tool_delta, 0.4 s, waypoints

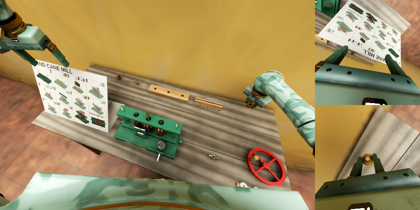R 509 547 385, 31 94 14, 43 -1 -90, 31. L -398 282 385, 0 99 15, -100 -1 6, 110. Base. Camera 622, 0 82 57, 100 0 0

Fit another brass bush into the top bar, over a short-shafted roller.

R388479405500500500470 L500500500 B500500500
